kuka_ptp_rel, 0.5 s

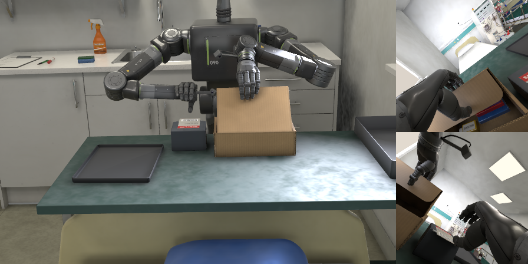R joints 59 45 -101 137 -55 -94 94, 429 -109 123, 90 6 -42, 42 3 91, 44, tips 15 17 124, 21 76 125, 4 77 125, -13 77 121, -27 80 109. L joints 76 31 -65 121 23 -99 71, 524 93 172, 37 2 -93, -93 -6 -37, 52, tips 14 -12 124, 21 -79 125, 4 -79 125, -13 -78 122, -28 -77 109. Torso joints 256. Base. Camera 2259 136 628, -94 -11 -32, -11 99 -4

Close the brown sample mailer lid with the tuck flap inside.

R: PTP_REL {A1 -0.12, A2 -0.24, A3 -0.01, A4 -0.19, A5 -0.10, A6 -0.06, A7 -0.03}
R: GRIP(44.8)
L: PTP_REL {A1 -2.22, A2 1.06, A3 -2.71, A4 3.07, A5 -6.94, A6 0.70, A7 2.40}
L: GRIP(36.8)
